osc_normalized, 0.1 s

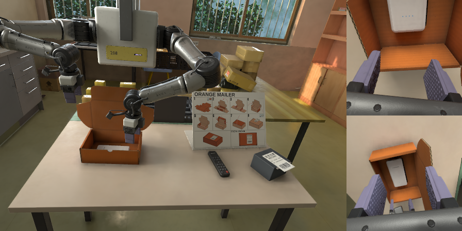R 364 -187 1069, -10 0 -100, -99 2 10, 60. L 413 64 913, 0 0 -100, -96 27 0, 66. Base. Camera 1216 137 1436, -88 11 -45, 7 99 9

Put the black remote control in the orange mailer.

[0.000, 0.000, 0.000, 0.000, 0.000, 0.000, -0.28, 0.018, 0.148, 0.001, -0.001, -0.001, -0.108, -0.41, 0.000, 0.000, 0.000]
